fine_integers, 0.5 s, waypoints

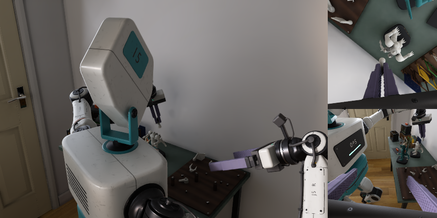R 335 -161 1072, -28 83 -48, 96 22 -18, 128. L 502 476 933, 33 14 -93, -88 41 -25, 7. Camera -231 -671 1533, 52 77 -37, 83 -56 -1
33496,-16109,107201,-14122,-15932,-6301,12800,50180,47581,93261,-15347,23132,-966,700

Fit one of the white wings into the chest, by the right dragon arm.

33519,-16121,107203,-14126,-15938,-6297,12800,49346,49254,90299,-15359,23184,-865,0
